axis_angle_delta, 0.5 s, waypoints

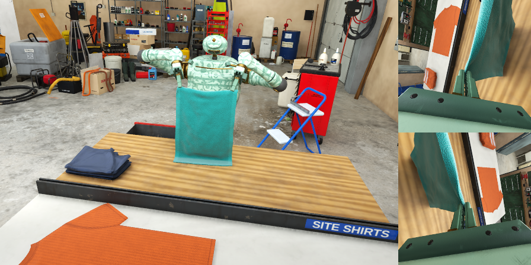R 541 -139 1271, 65 26 -71, 74 0 67, 4. L 539 160 1273, 66 -25 -71, -73 -2 -68, 4. Base. Camera 2120 210 1697, -91 -13 -40, -16 99 3

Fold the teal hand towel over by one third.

right position: -6.3 -0.1 -6.2; rotation: 0.01 1.00 0.04 5.0; gripper: 0.3
left position: -6.2 -0.1 -6.2; rotation: 0.05 1.00 -0.03 4.9; gripper: 0.2
